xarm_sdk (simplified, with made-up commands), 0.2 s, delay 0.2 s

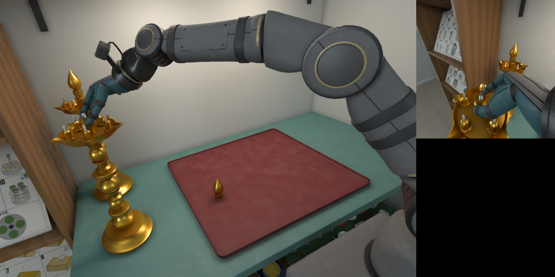R 504 454 1215, -22 67 -71, 95 31 0, 18, tips 13 18 104, 13 59 106, 5 38 55. Base. Camera -20 394 1378, 82 -33 -47, -42 -90 -10
arm.set_servo_cartesian([504.1, 454.0, 1215.1, -179.7, -44.6, 107.6])
arm.set_gripper_position(187)
arm.move_thumb(12.7, 17.8, 104.5)
arm.move_index(12.8, 58.7, 105.9)
arm.move_middle(5.4, 37.6, 54.8)
base.move(0.0, 0.0, 0.0)

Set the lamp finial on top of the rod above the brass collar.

arm.set_servo_cartesian([504.1, 453.9, 1215.4, -179.7, -44.7, 107.6])
arm.set_gripper_position(339)
arm.move_thumb(12.8, 7.9, 104.5)
arm.move_index(12.8, 70.5, 105.4)
arm.move_middle(5.4, 36.3, 62.5)
base.move(0.0, -0.1, 0.0)
